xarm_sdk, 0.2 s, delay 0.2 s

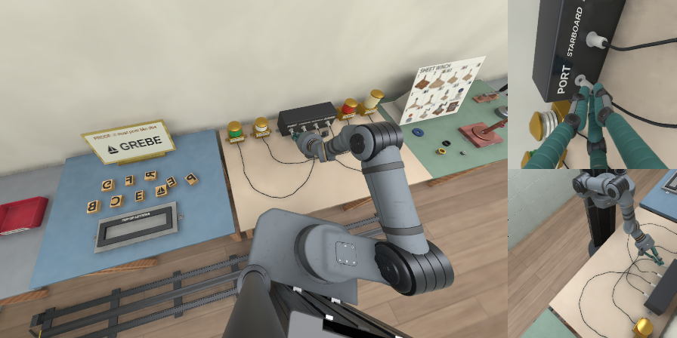R 624 111 58, 69 38 -62, 15 -91 -39, 9. Base. Camera -1 183 795, 45 11 -89, 24 -97 0
arm.set_servo_cartesian([624.5, 110.7, 58.5, -147.6, -42.9, -14.3])
arm.set_gripper_position(62)
base.move(0.0, 0.0, 0.0)

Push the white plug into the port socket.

arm.set_servo_cartesian([645.9, 122.9, 58.6, -147.4, -43.2, -14.6])
arm.set_gripper_position(0)
